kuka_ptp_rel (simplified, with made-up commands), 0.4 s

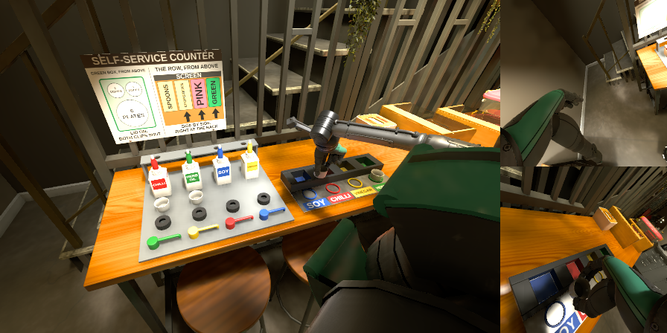R joints 105 108 -115 107 45 -80 92, 303 -636 95, 0 0 -100, 8 -100 0, 35, tips 15 21 124, 24 72 125, 7 71 125, -10 42 56, -22 41 51. L joints 22 117 25 99 117 -93 19, 325 375 537, 0 0 -100, -100 0 0, 96, tips 15 12 123, 21 -106 124, 4 -106 125, -13 -107 122, -28 -104 102. Torso joints 399. Base. Head -45 36. Camera 67 -62 524, 57 -57 -59, -71 -71 1

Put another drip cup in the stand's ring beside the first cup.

R: PTP_REL {A1 2.10, A2 1.61, A3 -1.30, A4 -12.16, A5 1.07, A6 -0.37, A7 1.72}
R: GRIP(20.7)
L: PTP_REL {A1 0.04, A2 -0.08, A3 -0.06, A4 0.13, A5 -0.06, A6 0.04, A7 0.06}
